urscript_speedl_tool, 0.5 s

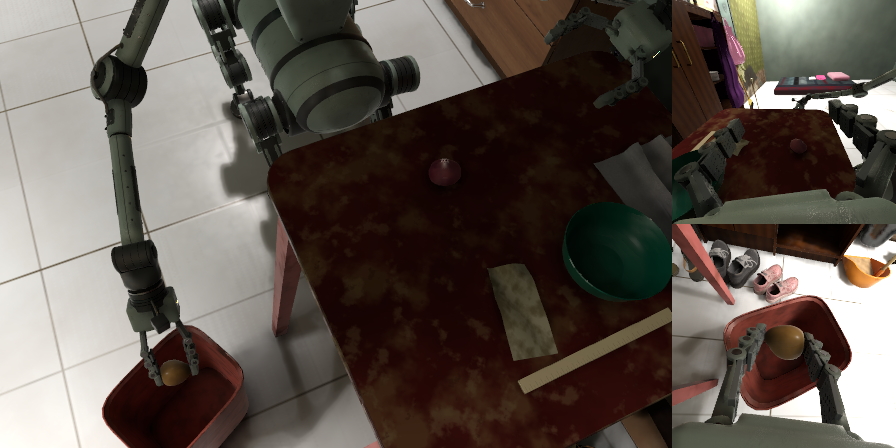R -266 1100 251, 21 75 -63, -95 0 -31, 54. L 388 649 609, -86 7 -51, -52 -16 84, 116. Camera 1489, 3 89 46, 100 -4 0

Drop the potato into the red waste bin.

speedl(in_tool([-0.045, 0.049, 0.087, -0.09, 0.01, 0.09]), a=5) # right
rq_move(56) # right
speedl(in_tool([0.000, 0.000, 0.000, 0.00, 0.00, 0.00]), a=5) # left
rq_move(0) # left
